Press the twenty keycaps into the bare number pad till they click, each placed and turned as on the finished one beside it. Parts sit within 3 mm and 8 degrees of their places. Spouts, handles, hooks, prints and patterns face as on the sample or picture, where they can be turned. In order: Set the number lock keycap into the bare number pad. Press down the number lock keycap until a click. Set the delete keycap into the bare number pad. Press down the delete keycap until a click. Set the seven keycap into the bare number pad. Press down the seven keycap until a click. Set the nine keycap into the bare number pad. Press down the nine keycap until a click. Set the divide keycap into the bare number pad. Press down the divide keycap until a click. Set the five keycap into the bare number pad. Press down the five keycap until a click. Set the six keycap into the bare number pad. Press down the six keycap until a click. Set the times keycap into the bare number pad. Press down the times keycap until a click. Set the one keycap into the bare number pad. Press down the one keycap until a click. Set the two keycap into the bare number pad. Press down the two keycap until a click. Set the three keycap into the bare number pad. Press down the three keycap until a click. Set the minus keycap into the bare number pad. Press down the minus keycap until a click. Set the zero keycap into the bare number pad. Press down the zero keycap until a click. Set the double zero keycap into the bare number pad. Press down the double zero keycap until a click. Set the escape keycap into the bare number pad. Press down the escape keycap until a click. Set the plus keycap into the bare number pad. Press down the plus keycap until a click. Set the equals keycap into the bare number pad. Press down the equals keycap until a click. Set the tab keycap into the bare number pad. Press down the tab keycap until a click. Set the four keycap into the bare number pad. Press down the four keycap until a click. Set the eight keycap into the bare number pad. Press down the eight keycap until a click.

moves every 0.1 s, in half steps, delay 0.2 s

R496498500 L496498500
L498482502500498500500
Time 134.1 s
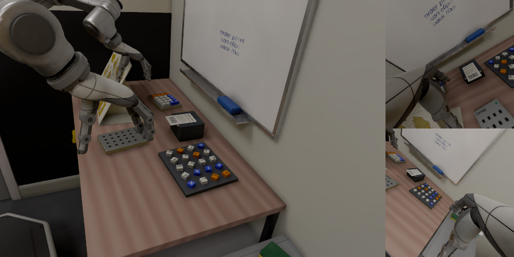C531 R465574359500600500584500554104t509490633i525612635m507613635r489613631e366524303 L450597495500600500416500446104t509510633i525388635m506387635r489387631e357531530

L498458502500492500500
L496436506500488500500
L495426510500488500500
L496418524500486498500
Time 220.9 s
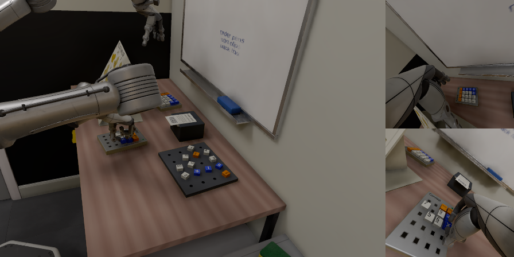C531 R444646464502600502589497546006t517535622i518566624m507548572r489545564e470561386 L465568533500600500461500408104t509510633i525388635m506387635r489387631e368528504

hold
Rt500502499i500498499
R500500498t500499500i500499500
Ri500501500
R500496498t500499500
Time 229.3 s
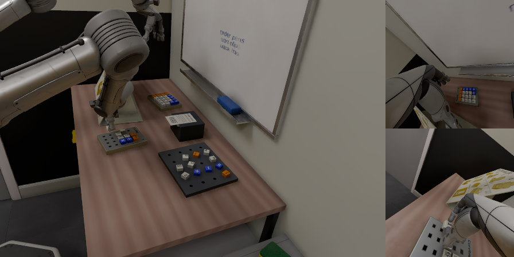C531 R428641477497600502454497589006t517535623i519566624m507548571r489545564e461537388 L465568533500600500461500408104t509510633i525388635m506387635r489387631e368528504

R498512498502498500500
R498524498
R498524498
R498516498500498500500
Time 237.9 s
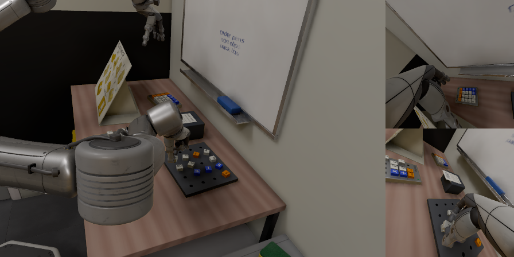C531 R492636430504600499523500597005t517535623i519566624m507547572r490545564e475564319 L465567532500600500461500408104t509510633i525388635m506387635r489387631e368528504

R407492566500402504500
R403494565500400504500
R403498565500400504500e514546619
R405502566500400506500e505548635
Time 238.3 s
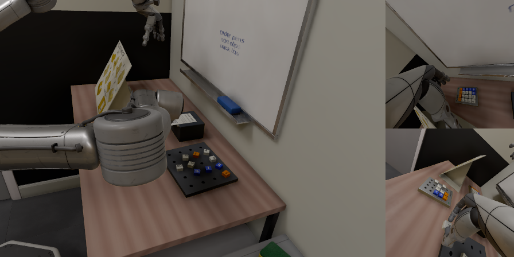C531 R473634443503600502455500589005t517535623i519566624m507547572r490545564e478561334 L465568532500600500461500408104t509510633i525388635m506387635r489387631e368528503

R405504566498402504500
R403506563498402504500
R405510564498402502500e462540666
R407512562496404502500e444530669
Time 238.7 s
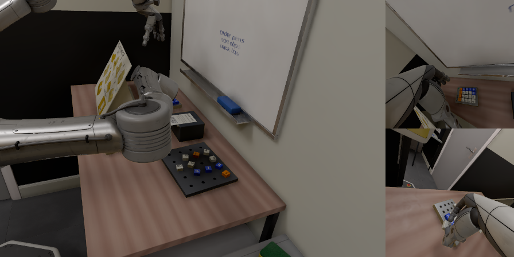C531 R454635456499600502407498537005t517535623i519566624m507547572r490545564e479569360 L465568533500600500461500408104t509510633i525388635m506387635r489387631e368528503

R416514556496412500500e435528654
R429516547498426500500e431520628
R452516533498450500500e446508590
R473514516500472500500e466502552
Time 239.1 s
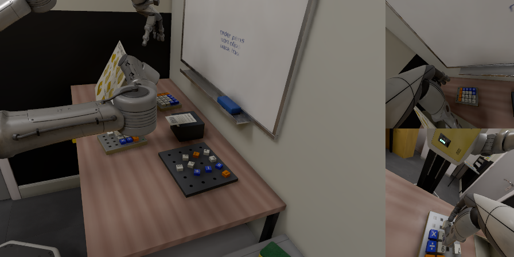C531 R436638469497600499404497472005t517535623i519566624m507547572r490545564e469576392 L465568533500600500461500408104t509510633i525388635m506387635r489387631e368528504

R490508505500488498500
hold
hold
hold
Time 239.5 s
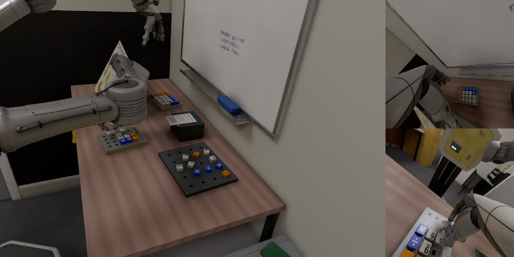C531 R431641472498600497411497454005t517535623i519566624m507547572r490545564e461577404 L465568533500600500461500408104t509510633i525388635m506387635r489387631e368528504

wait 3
R500500496
R500500494
hold
hold
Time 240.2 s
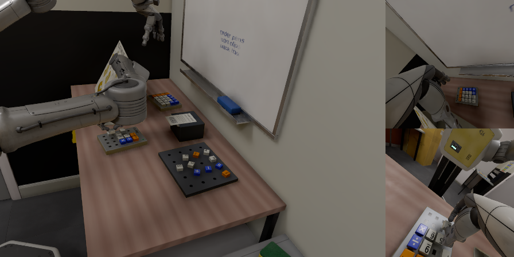C531 R431641472498600497411497454005t517535623i519566624m507547572r490545564e461577404 L465568533500600500461500408104t509510633i525388635m506387635r489387631e368528504

R498500498
R500510498502500502500
R500522498504502504500
R500522498
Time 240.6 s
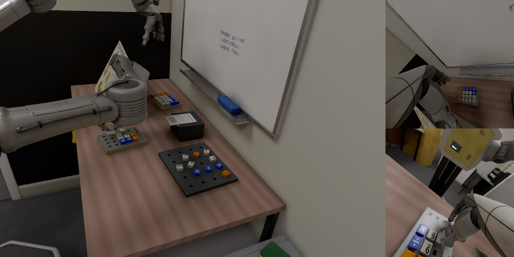C531 R431641472498600498411497454005t517535623i519566624m507547572r490545564e461577404 L465568533500600500461500408104t509510633i525388635m506387635r489387631e368528504

R500514498
R498510498
R498508496
hold
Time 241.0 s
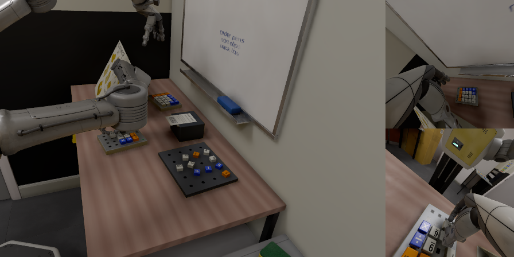C531 R431645472496600499411496455005t517535623i519566624m507547572r490545564e462580403 L465568533500600500461500408104t509510633i525388635m506387635r489387631e368528504

hold
hold
R498500498t500502499i500498499
Rt500499500i500499500
Ri500501500
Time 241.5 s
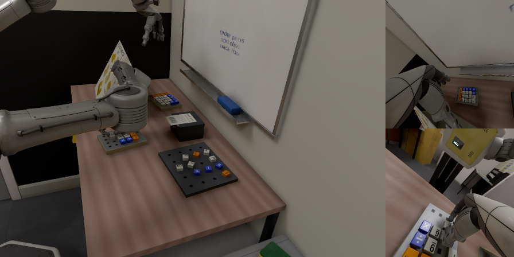C531 R431646472496600499411496455005t517535623i519566624m507547572r490545564e462581403 L465568533500600500461500408104t509510633i525388635m506387635r489387631e368528504

R500496498t500499500
R500492498t500498500i500502500
R500488500t500497500i500503500m500500502r500500502
R504486502504500494500t499496500i499504500m500500505r500499504
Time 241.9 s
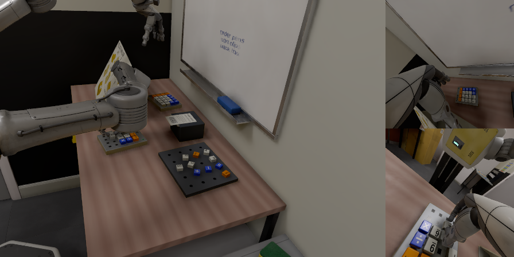C531 R431647472496600499411496455006t517535622i519567624m507547572r490545564e462581403 L465568533500600500461500408104t509510633i525388635m506387635r489387631e368528504

R508486507507500486500m500500506r500499505
R511492509509500481500m500500505r500499504
R511500509510500479500r500500503e500482504
R508510505m500500502e498490506
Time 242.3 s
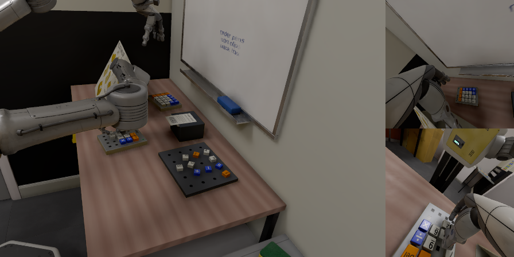C531 R433644473501600501411501455012t516531622i518571624m507547577r490544568e462579403 L465568533500600500461500408104t509510633i525388635m506387635r489387631e368528504

R502518500
R500526498500500498500
R500528498
R500524498i499504503
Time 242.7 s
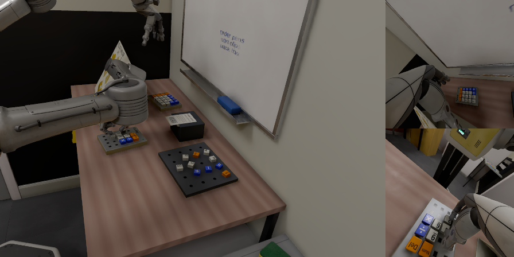C531 R435646475510599505411511455012t516530622i518570623m507547580r490544571e462576403 L465568533500600500461500408104t509510633i525388635m506387635r489387631e368528504

R502522498i498506504
Ri498507505
Ri498508506
R502518498t500501500i498509506
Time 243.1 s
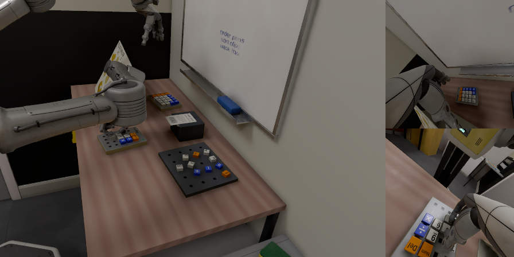C531 R434647475511599505411512455011t516530622i519567620m507547580r490544571e461577404 L465567532500600500461500408104t509510633i525388635m506387635r489387631e368528503

R504498496502502500500i498510507
R513478493502510500500i497511507
R538470479500534500500i498511506
R565468462500562502500i499506503e545476423
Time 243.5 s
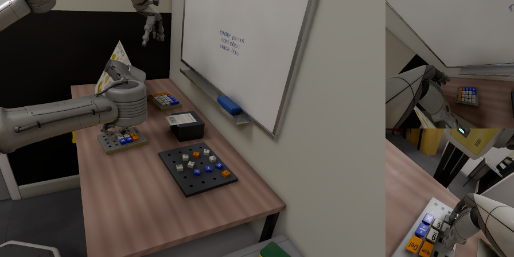C531 R435646475510599505411512457012t516530622i518570623m507547580r490544571e462577403 L465568533500600500461500408104t509510633i525388635m506387635r489387631e368528503

R590474448502582504500i501496498e558480394
R602480443504594506500i501493496e557484376 Le508502499
R606488443504598504500e547486373
R604494443504598504500e535486376
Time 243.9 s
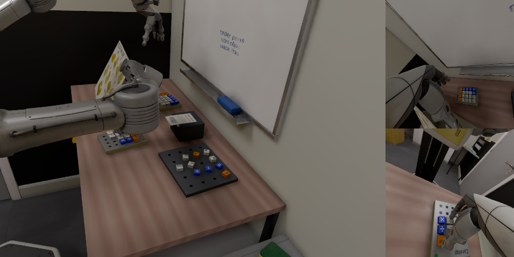C531 R450641467510599500401510502014t516531622i517575626m507547580r490544571e470573388 L465567533500600500461500408104t509510633i525388635m506387635r489387631e368528504

R604492443506596504500e523476375
R604494443506596502500
R604494443506598500500i500499500
R602498443506598500500e498466412
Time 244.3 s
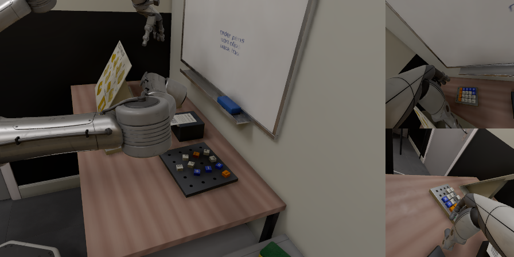C531 R472640455506600497426506567013t516531622i518572624m507547580r490544571e478568361 L465568533500600500461500408104t509510633i525388635m506387635r489387631e368528503

R604500443506598498500e493460429
R602502447506596496500e492470445
R590506452504586496500
R575508459504574496500
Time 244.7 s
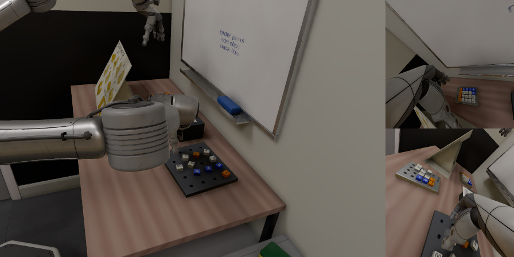C531 R495639444503600497489503599012t516531622i518572624m507547580r490544571e478560341 L465567532500600500461500408104t509510633i525388635m506387635r489387631e368528503

R554512472502554496500
R531512482502532496500
R515508493500514496500
hold
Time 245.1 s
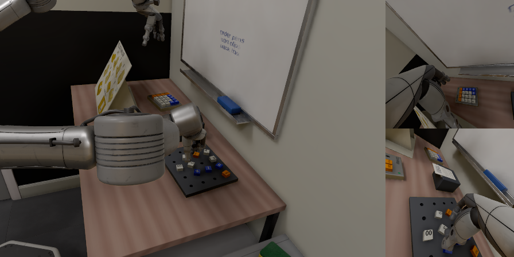C531 R509642436503600498535501594012t516531622i518572624m507547580r490544571e477560332 L465567532500600500461500408104t509510633i525388635m506387635r489387631e368528503

hold
hold
R496498500500500500500
hold
hold
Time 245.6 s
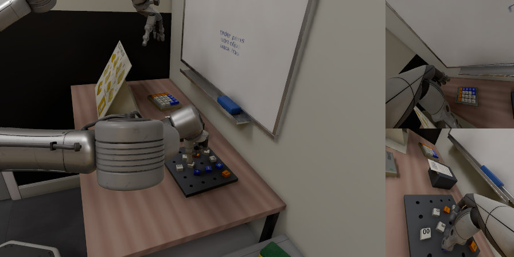C531 R511642435504600498539500592012t516531622i518572624m507547580r490544571e477562331 L465568532500600500461500408104t509510633i525388635m506387635r489387631e368528503

hold
hold
hold
R496498504
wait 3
R494518502
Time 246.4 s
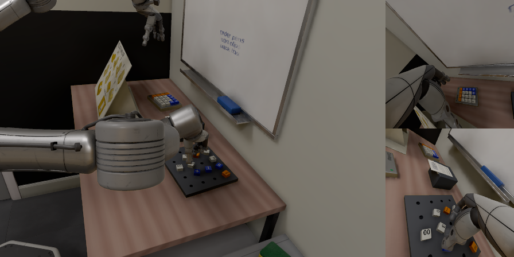C531 R510642436504600498539500592012t516531622i518572624m507547580r490544571e477562332 L465568532500600500461500408104t509510633i525388635m506387635r489387631e368528503

R492538505t500501500i500498500
R492536503500498500500t501504500i501495500
R496520502i501495500
Rt501504500i501494500
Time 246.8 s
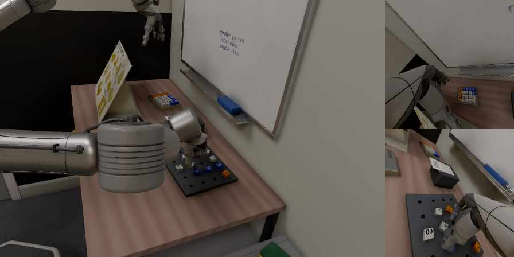C531 R510646436504600498539500592012t516531622i518571624m507547580r490544571e478565333 L465567532500600500461500408104t509510633i525388635m506387635r489387631e368528503

Rt501504500i501495500
Rt500501500i500499499
R498500500t500503499i500497498m500500499r500500499
Ri500496498m500500497r500500497
